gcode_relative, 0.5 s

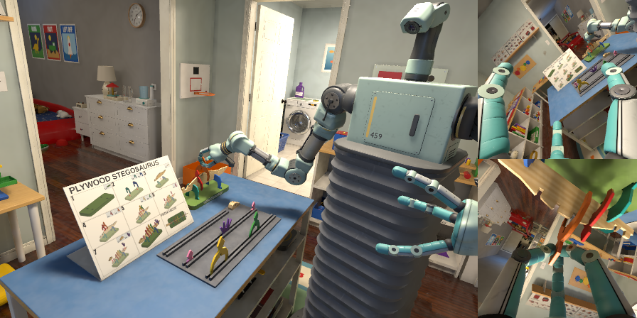R 240 -752 193, 24 -78 -57, 96 29 1, 1, tips 0 -11 146, 6 5 144, -6 5 144. L 438 148 415, 12 -99 -7, -98 -11 -16, 142, tips 0 82 147, 71 -41 147, -71 -41 147. Base. Camera 989 287 652, -65 -69 -32, -74 67 7

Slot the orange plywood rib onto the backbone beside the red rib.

T1 G91 G1 X-0.1 Y0.1 Z-1.0 A0.0 B0.0 C0.0 S15.0
T1 M100 (thumb) 0.0 0.7 -0.9
T1 M100 (index) 2.2 -0.2 1.1
T1 M100 (middle) -2.1 -0.3 1.0
T2 G91 G1 X-0.6 Y-0.1 Z0.2
